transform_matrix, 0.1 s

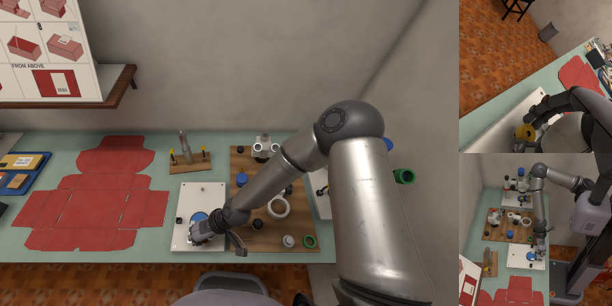R 250 92 48, 0 0 -100, -25 97 0, 21, tips 13 22 104, 20 54 105, 6 57 105, -8 34 51. Base. Camera 124 5 684, 59 5 -81, 8 -100 0
matrix: -0.969 -0.247 -0.001 0.250 -0.247 0.969 0.001 0.092 0.001 0.001 -1.000 0.048; gripper: 0.021; thumb: 0.013 0.022 0.104; index: 0.020 0.054 0.105; middle: 0.006 0.057 0.105; ring: -0.008 0.034 0.051
base: 0.000 0.000 0.000

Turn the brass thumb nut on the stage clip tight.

matrix: -0.728 -0.686 -0.002 0.250 -0.686 0.728 0.001 0.091 0.001 0.002 -1.000 0.049; gripper: 0.027; thumb: 0.012 0.019 0.105; index: 0.020 0.059 0.105; middle: 0.006 0.060 0.105
